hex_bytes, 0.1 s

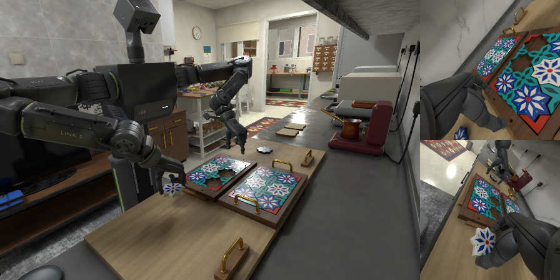R -123 332 529, 1 100 0, 88 -1 48, 35, tips 13 6 104, 13 70 105, 5 37 58, -9 34 52, -18 34 47. L 85 319 765, 2 100 0, -62 1 79, 43, tips 13 -1 104, 12 -77 105, 5 -37 62, -8 -34 55, -18 -32 50. Base. Camera 1294, -2 34 94, 100 5 0

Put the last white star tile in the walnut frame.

82D95B7F0800800800BEB8008008008008008008008008008008008008008008006D47E28167F47F8796786800800800800800800800800800800800800800800800800800800
